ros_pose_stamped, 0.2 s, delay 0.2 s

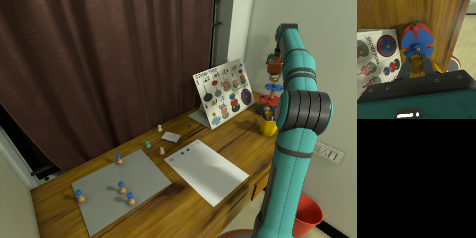R 309 -703 214, 0 0 -100, -100 -2 0, 29. Camera 119 359 617, 52 -64 -56, -79 -61 -4
pose: {position: {x: 0.3093, y: -0.7026, z: 0.2138}, orientation: {x: -0.713, y: 0.701, z: 0.002, w: 0.002}}
gripper: {position: 0.0289}

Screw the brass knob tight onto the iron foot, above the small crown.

pose: {position: {x: 0.3029, y: -0.7178, z: 0.2084}, orientation: {x: -0.719, y: 0.695, z: -0.002, w: 0.001}}
gripper: {position: 0.0000}
